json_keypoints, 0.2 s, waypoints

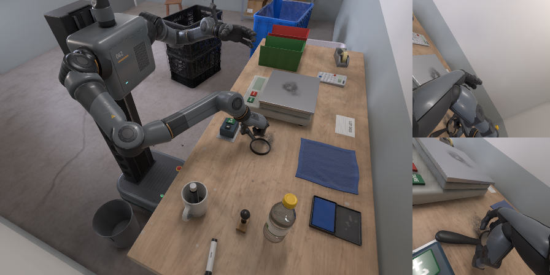R 647 15 38, -2 7 -100, 90 44 2, 20, tips 17 21 107, 26 71 109, 6 44 75, -13 40 66. L 494 202 341, 42 -89 15, -91 -41 12, 96, tips 17 13 122, 29 -106 124, 6 -107 125, -18 -107 121. Camera 746 -636 696, -30 61 -73, 91 41 -3
{"right": {"points": [648.9, 6.3, 157.4, 629.1, 6.3, 37.4, 664.9, 23.7, 38.1], "thumb": [17.1, 21.2, 107.4], "index": [26.2, 71.2, 109.2], "middle": [5.6, 43.8, 74.8], "ring": [-13.1, 40.3, 66.5]}, "left": {"points": [443.2, 309.0, 322.8, 441.5, 178.1, 347.7, 546.5, 225.4, 333.8], "thumb": [16.8, 12.6, 122.0], "index": [29.1, -105.9, 123.5], "middle": [5.6, -106.9, 124.6], "ring": [-18.0, -107.0, 121.0]}}

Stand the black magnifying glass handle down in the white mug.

{"right": {"points": [651.1, 5.3, 154.2, 631.5, 5.6, 34.2, 667.0, 22.8, 34.9], "thumb": [16.8, 20.8, 107.6], "index": [26.0, 71.3, 109.3], "middle": [5.6, 43.8, 74.9], "ring": [-13.1, 40.3, 66.6]}, "left": {"points": [443.2, 309.1, 322.8, 441.4, 178.2, 347.8, 546.4, 225.5, 333.9]}}
